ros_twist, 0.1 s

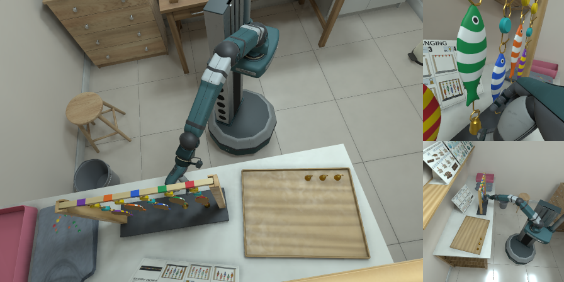R 59 -821 951, 42 -44 -79, -62 -78 10, 22, tips 15 21 124, 16 73 126, 6 43 74. Base. Camera 335 -892 1908, -25 32 -91, 90 42 -10

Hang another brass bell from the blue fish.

twist: {linear: {x: 0.080, y: 0.179, z: -0.004}, angular: {x: -0.03, y: -0.14, z: 0.02}}
gripper: {position: 0.022}
thumb: {thumb_x: 0.000, thumb_y: 0.000, thumb_z: 0.000}
index: {index_x: 0.000, index_y: 0.000, index_z: 0.000}
middle: {middle_x: 0.000, middle_y: 0.000, middle_z: 0.000}
cmd_vel: {linear: {x: 0.000, y: 0.000}, angular: {z: 0.00}}
